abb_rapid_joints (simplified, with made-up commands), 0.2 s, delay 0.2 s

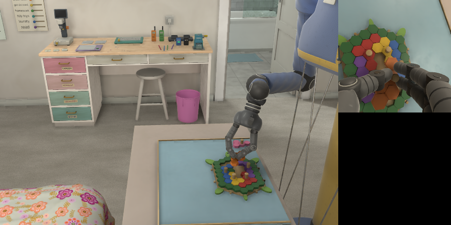R joints -20 16 -17 131 -37 -75 95, 457 -82 100, 43 20 -88, 78 -57 25, 2, tips 0 -15 176, 15 7 176, -15 13 178. Torso joints 869. Camera 1095 912 833, -31 -85 -43, -94 35 -1
MoveAbsJ [-20.4,16.2,-16.9,131.3,-36.8,-75.1,95.2], v10, fine, tool0;
g_MoveTo 2.5;
Set_thumb [0.0,-15.0,175.6];
Set_index [15.2,7.2,176.0];
Set_middle [-15.2,12.8,178.1];
Set_torso [868.7];

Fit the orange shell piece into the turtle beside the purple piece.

MoveAbsJ [-18.0,9.9,-10.0,128.1,-64.1,-71.7,102.6], v150, fine, tool0;
g_MoveTo 0.0;
Set_thumb [0.0,-11.1,174.2];
Set_index [15.2,7.9,176.2];
Set_middle [-15.2,7.6,176.3];
